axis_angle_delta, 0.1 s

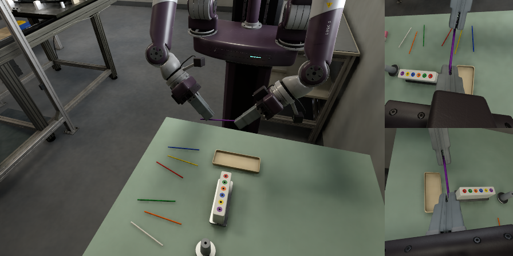R 529 14 206, 14 74 -66, 92 15 36, 2. L 519 110 196, 35 -66 -67, -93 -13 -35, 3. Camera 1020 195 654, -65 -31 -69, -40 92 -4

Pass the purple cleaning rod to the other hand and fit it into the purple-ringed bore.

right position: 0.0 0.0 0.0; rotation: -0.33 0.94 0.03 0.1; gripper: 3.0
left position: 0.0 0.0 0.0; rotation: -0.18 0.45 -0.87 0.1; gripper: 0.0
